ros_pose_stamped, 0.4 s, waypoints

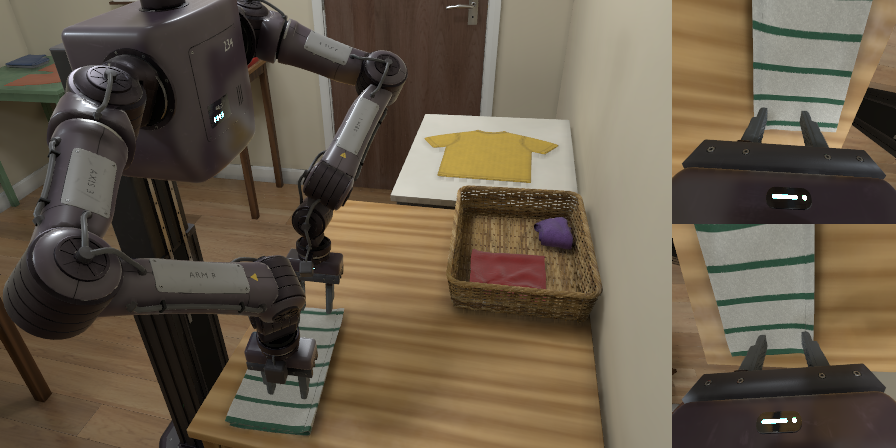R 289 -237 59, -5 9 -99, 99 11 -4, 50. L 265 -18 59, -3 -11 -99, -99 -10 4, 47. Base. Camera 621 -813 820, -29 79 -54, 95 30 -8
right_pose: {position: {x: 0.2895, y: -0.2375, z: 0.0592}, orientation: {x: -0.667, y: -0.743, z: -0.016, w: 0.050}}
right_gripper: {position: 0.0497}
left_pose: {position: {x: 0.2650, y: -0.0178, z: 0.0590}, orientation: {x: 0.741, y: -0.669, z: 0.024, w: 0.050}}
left_gripper: {position: 0.0470}
base: {forward: 0.0000, left: 0.0000, turn_left: 0.000}

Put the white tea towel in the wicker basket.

right_pose: {position: {x: 0.3256, y: -0.2319, z: 0.0253}, orientation: {x: -0.665, y: -0.744, z: -0.004, w: 0.060}}
left_pose: {position: {x: 0.3026, y: -0.0170, z: 0.0248}, orientation: {x: 0.741, y: -0.668, z: 0.015, w: 0.060}}
left_gripper: {position: 0.0500}
